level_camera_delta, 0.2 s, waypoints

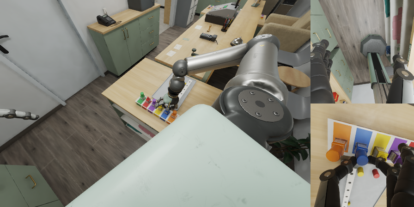R 87 609 361, -8 100 2, -96 -9 28, 18, tips 0 -19 144, 23 78 145, 0 17 146, -23 78 145. L -481 323 108, 0 100 0, 79 0 62, 126, tips 0 76 145, 23 -74 147, 0 -74 147, -23 -74 147. Base. Head -38 57. Camera 1577, 0 84 54, 100 0 0

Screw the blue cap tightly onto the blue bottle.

R500500498500509500485t500517493i500501500m500474488r500500500 L500500500 B500500500
